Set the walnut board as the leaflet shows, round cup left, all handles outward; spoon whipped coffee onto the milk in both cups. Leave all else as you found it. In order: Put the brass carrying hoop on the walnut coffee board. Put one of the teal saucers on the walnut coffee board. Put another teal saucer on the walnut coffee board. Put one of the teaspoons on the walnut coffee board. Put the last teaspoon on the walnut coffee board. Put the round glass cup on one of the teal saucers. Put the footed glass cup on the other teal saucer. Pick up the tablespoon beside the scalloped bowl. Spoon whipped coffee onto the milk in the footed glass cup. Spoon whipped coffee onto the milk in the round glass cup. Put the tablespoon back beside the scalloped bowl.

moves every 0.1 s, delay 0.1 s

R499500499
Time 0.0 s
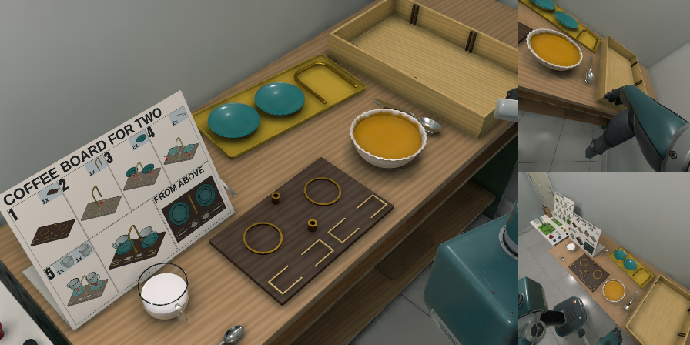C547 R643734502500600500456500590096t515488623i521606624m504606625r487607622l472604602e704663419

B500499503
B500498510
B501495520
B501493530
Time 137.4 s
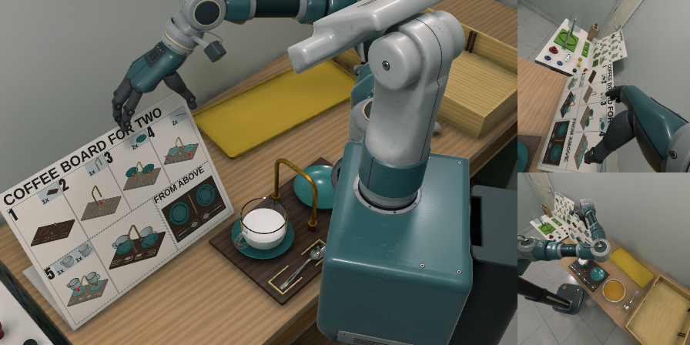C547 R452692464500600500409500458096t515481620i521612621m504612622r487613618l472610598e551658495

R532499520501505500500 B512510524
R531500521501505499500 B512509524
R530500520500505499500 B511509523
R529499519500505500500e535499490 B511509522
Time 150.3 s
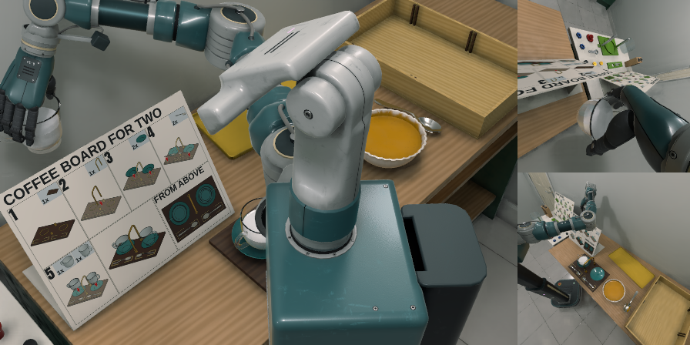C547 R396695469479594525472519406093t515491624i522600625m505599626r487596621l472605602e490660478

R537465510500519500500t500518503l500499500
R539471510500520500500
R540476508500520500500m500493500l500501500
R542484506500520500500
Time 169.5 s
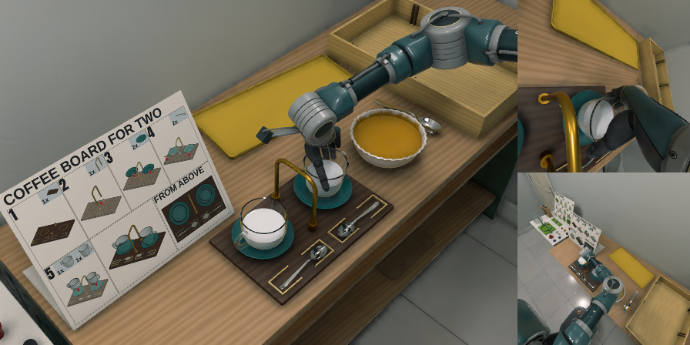C547 R533751487527594481502520598096t514487622i521601625m504599626r487596621l472606601e592682508

Rt500497500i500504499m500506500r500507500l500504497
Rt501492496i500510495m500511496r500514497l500509493
Rt501494496i500511494m500510496r500513496
Rt501496497i500509495l500504496
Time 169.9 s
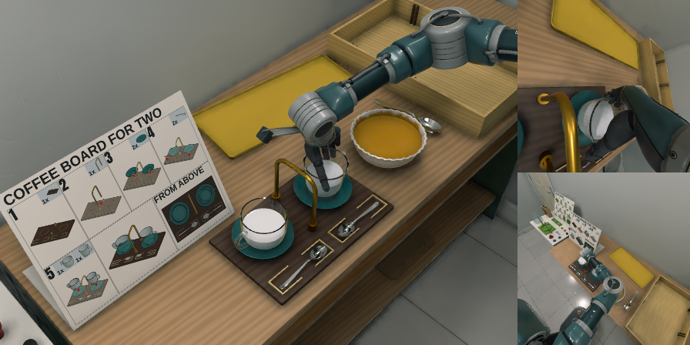C547 R533751487527594481502520598096t514483621i521607623m504606625r487605621l472611598e592682508

Rt500501500i500502499l499500500
Rl500498502
Rt500502501i500497501l500497503
Rl500496503
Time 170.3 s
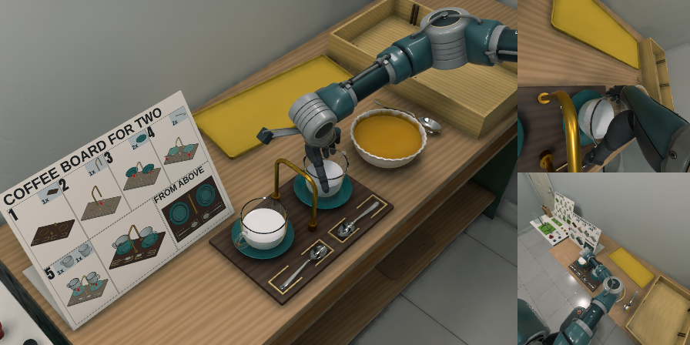C547 R533752487527594481502520598096t515480619i521615619m504613622r487613618l472615594e592683508

hold
hold
R501489499
R500478499
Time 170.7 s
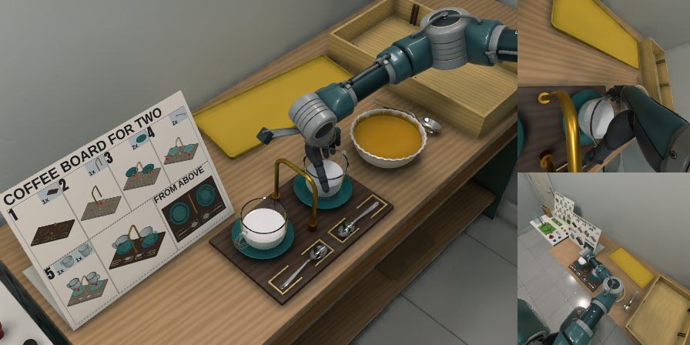C547 R533752487527594481502520598096t515481619i521612620m504613622r487613618l472611598e592683508

R500470499e499480506
R501468499500499500500e497473506
R503465502501499501500e500468509
R507464505501498503500e506463514
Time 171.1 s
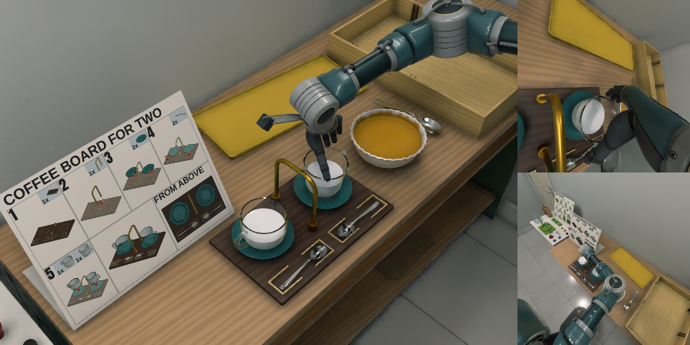C547 R533741487527594481501520598096t515481619i521612620m504613622r487613618l472611598e591675511

R514464511503497505500e514466520
R521465517505495508500e523464526
R527469522506493511500e534464530
R531471526507493512500e541467531
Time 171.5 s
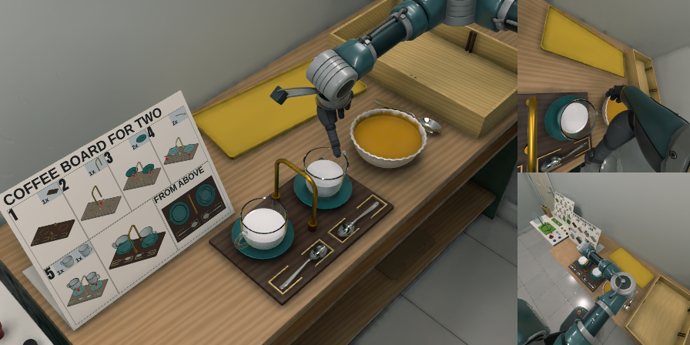C547 R538727491521597486496515599096t515481619i521612620m504613622r487613618l472611598e597661519

R531475525507493511500
R527477522507494511500
R520485516505495508500
R513488511503497505500
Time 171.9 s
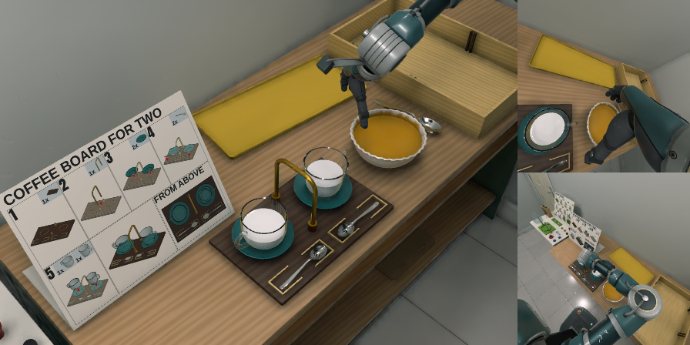C547 R550716502505600497484504599096t515481619i521612620m504613622r487613618l472611598e614650530

R506494504502498502500
hold
R500500499
hold
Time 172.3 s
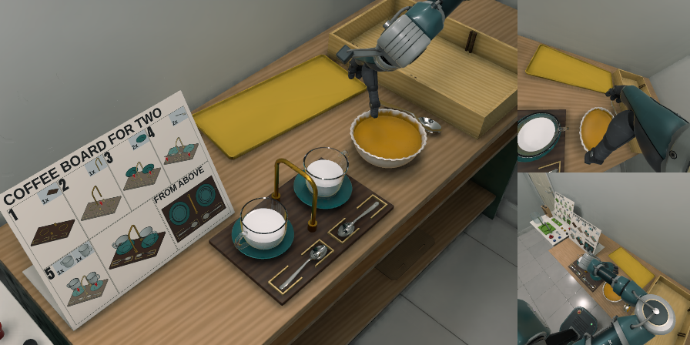C547 R553713506500600500480500598096t515481619i521612620m504613622r487613618l472611598e620649533

hold
hold
Ri499500501m500499500
Rt500502501i498498502m500483500r500491502l500498501
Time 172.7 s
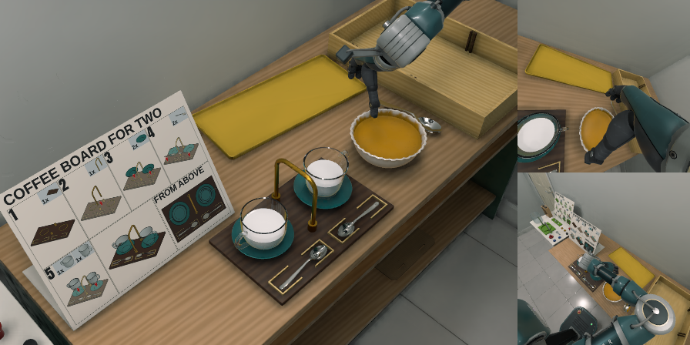C547 R553713506500600500480500598096t515481619i521612620m504613622r487613618l472611598e620649533

Rt500504503i496496503m501453490r500465501l501482508
Rt500507504i495494503m502440468r502435478l505444502
Rt500506503i496495502m502452455r503438453l507432475
Rt500503501m502476464r500464450l505451457
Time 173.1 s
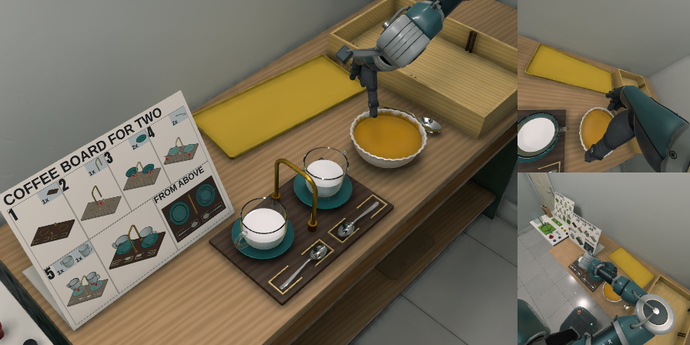C547 R553713506500600500480500598096t515483621i518610622m504580618r487590620l472600603e620649533

Rr500490470l502482461
Rm500498494r501500490l500499483
Rr501501497l501500494
Rr501500498
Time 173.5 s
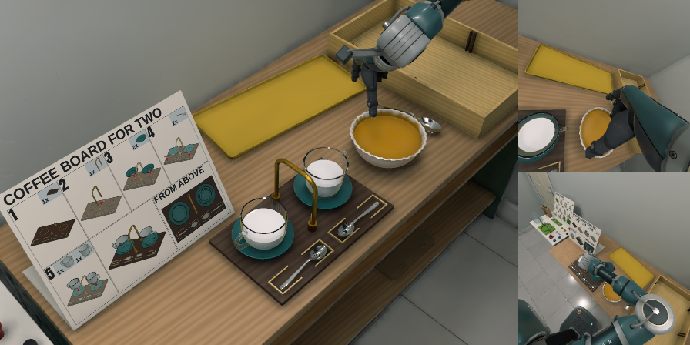C547 R553713506500600500480500598072t515488623i515606624m506543576r489540568l478539562e620649533

R498500498499499501500
R494500498498498503500r500500499l500500499
R490501498498497504500
R485501498497496506500
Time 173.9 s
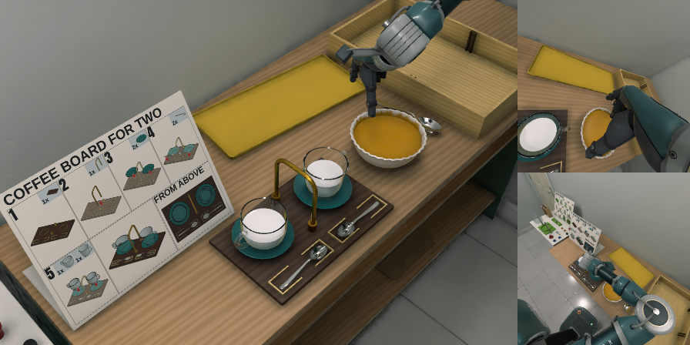C547 R552714506498600499479501598072t515487623i515606624m506543575r490540566l479539560e621649533

R481501497496494508500
R477499497496493510500
R474498497496491512500
R470496498496490513500
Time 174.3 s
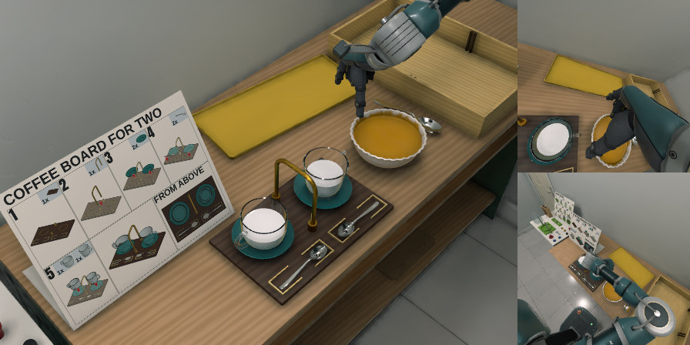C547 R544714505489599493471503596072t515487623i515606624m506543575r490540566l479539560e622651534

R468494499496488515500
R466491499496487516500
R466488500497485518500
R467485501499484519500
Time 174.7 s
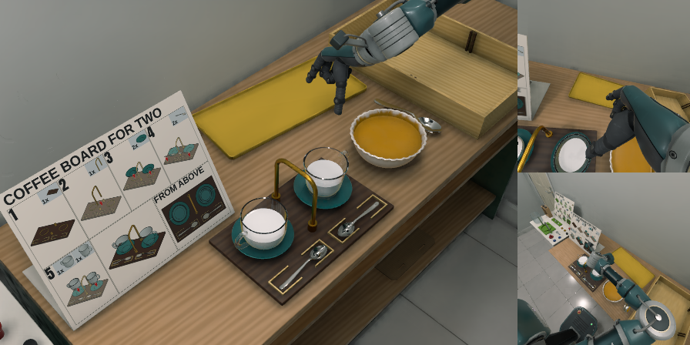C547 R532712505474595486458502590072t515487623i515606624m506543575r490540566l479539560e624655535

R468482502501483520500
R470480502503482521500
R474479503506480522500
R479478503508479522500
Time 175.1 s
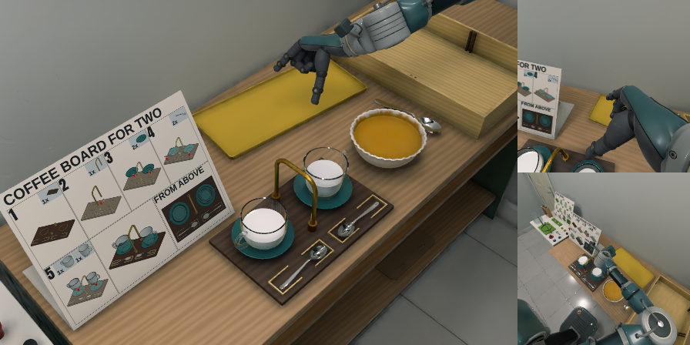C547 R515705506453585475436486576072t515487623i515606624m506543575r490540566l479539560e628660536

R485478504510479521500
R491479503512479521500
R497482503514478520500
R503486503516478519500
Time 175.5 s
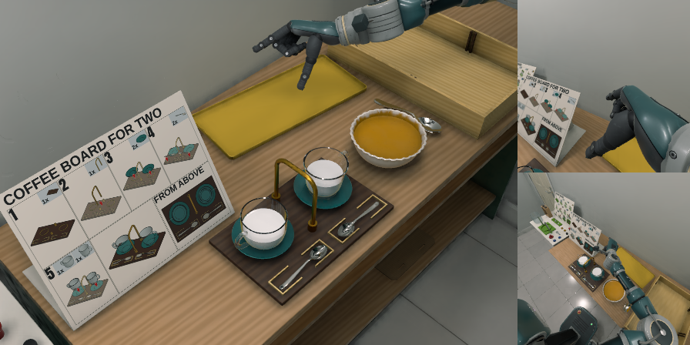C547 R508697507440574470425461554072t515487623i515606624m506543575r490540566l479539560e634665538

R507487508517479518500
R510491512517480515500
R514496516518481511500e512500502
R519504516519480506500e512499502
